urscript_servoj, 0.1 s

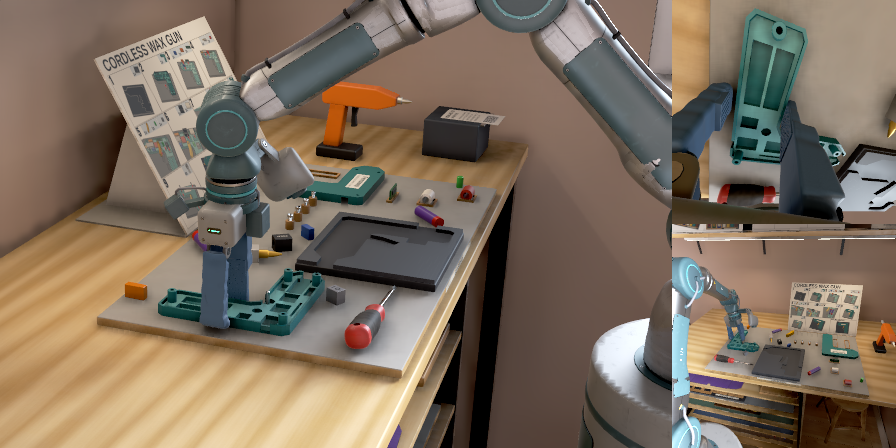R joints -10 38 87 -8 57 -164, 633 78 30, -1 -11 -99, -4 -99 11, 61. Torso joints 116. Base. Camera 201 1349 628, 22 -91 -35, -97 -25 5
servoj([-0.1729, 0.6568, 1.5208, -0.1318, 0.9894, -2.8579])
rq_move(82)
set_torso([0.116])
set_base([0.000, 0.000, 0.0000])

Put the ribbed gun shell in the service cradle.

servoj([-0.1729, 0.6579, 1.5208, -0.1321, 0.9889, -2.8578])
rq_move(196)
set_base([0.000, 0.000, 0.0001])
